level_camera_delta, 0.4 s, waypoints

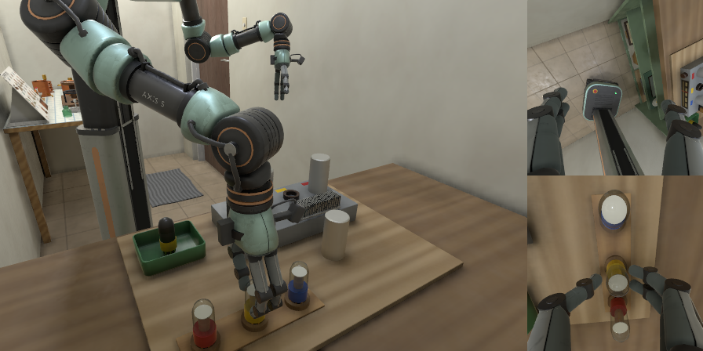R -10 357 364, 3 100 -4, 51 -5 -86, 37, tips 0 -27 145, 12 27 146, -12 28 146. L 72 213 1185, 4 94 -33, 11 -34 -94, 126, tips 0 75 145, 12 -74 147, -12 -74 147. Base. Camera 427, 1 41 91, 100 -2 0

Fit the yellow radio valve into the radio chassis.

R500507499500500500503t500499500i500500500m500499500 L500500500501501500500 B500500501
